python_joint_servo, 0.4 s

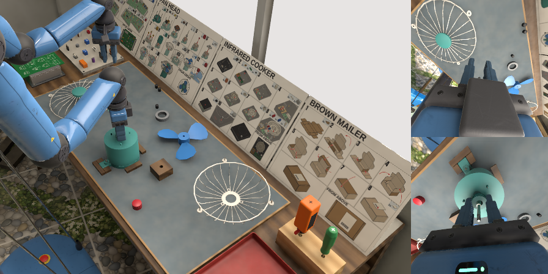R joints -31 10 85 0 -95 53, 435 1 126, 0 0 -100, 37 93 0, 30. L joints 9 24 80 0 -104 42, 570 288 210, 0 -1 -100, 77 -64 0, 24. Torso joints 824. Base. Camera -18 -973 1131, 46 55 -70, 78 -62 3
right.servo_j([-0.545, 0.168, 1.491, 0.002, -1.656, 0.927])
right.gripper.move(0.030)
left.servo_j([0.150, 0.420, 1.392, 0.007, -1.820, 0.725])
left.gripper.move(0.024)
torso.move(0.824)
base.move(0.000, 0.000, 0.000)

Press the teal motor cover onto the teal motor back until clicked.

right.servo_j([-0.542, 0.176, 1.453, 0.003, -1.629, 0.924])
right.gripper.move(0.000)
left.servo_j([0.151, 0.432, 1.370, 0.008, -1.813, 0.724])
torso.move(0.823)
